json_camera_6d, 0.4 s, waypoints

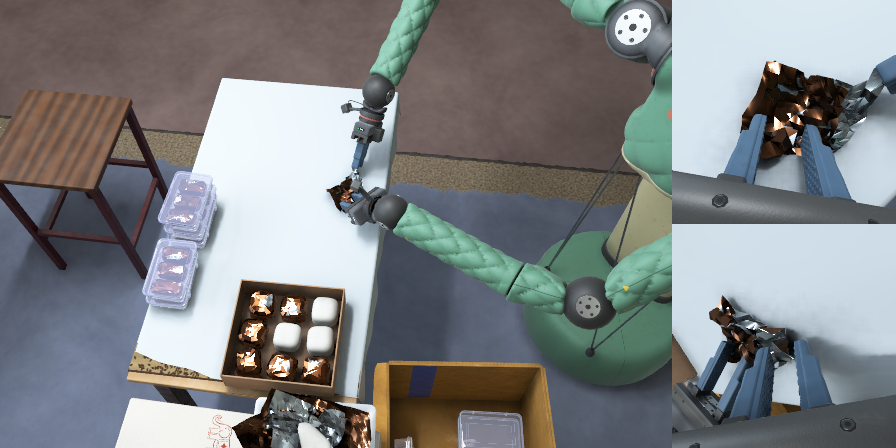R 61 -171 1884, -26 90 35, 37 -25 90, 20. L 39 -61 1840, -47 -15 87, 76 -57 31, 32. Camera 2294, -4 -53 -85
{"right": {"position": [0.061, -0.171, 1.884], "rotation": [-0.892, -0.362, 0.269, 0.370, -0.245, 0.896], "gripper": 0.020}, "left": {"position": [0.039, -0.061, 1.840], "rotation": [-0.444, -0.811, -0.381, 0.763, -0.565, 0.315], "gripper": 0.032}}

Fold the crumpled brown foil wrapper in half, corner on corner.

{"right": {"position": [0.061, -0.171, 1.884], "rotation": [-0.893, -0.361, 0.270, 0.371, -0.245, 0.896], "gripper": 0.014}, "left": {"position": [0.039, -0.060, 1.841], "rotation": [-0.446, -0.812, -0.377, 0.762, -0.565, 0.316], "gripper": 0.032}}
